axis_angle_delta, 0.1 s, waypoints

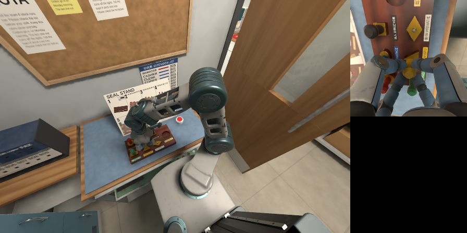R 352 159 124, 10 4 -99, -71 70 -5, 20, tips 0 -18 157, 20 0 157, 0 21 157, -19 0 157. Base. Head -26 52. Camera 7 131 750, 55 -27 -79, -44 -90 0

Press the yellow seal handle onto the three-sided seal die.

position: -0.3 0.5 -0.6; rotation: 0.83 0.39 0.39 0.4; gripper: 0.6; thumb: 0.0 1.5 -0.8; index: -2.0 0.2 -1.1; middle: -0.1 -2.3 -1.2; ring: 1.6 0.2 -0.8
base: 0.0 0.0 0.0
head: 0.6 -0.2
